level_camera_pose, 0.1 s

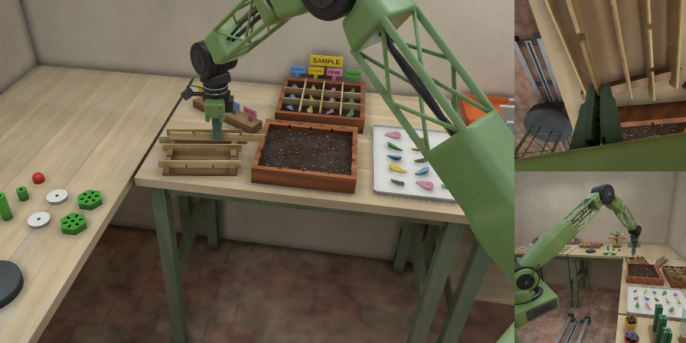R -103 744 1139, 0 100 1, 3 -1 100, 4. Base. Camera 831, 0 60 80, 100 -1 0
R474686535500600501503499600004 B500500500

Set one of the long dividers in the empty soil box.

R490685534500600500506500600000
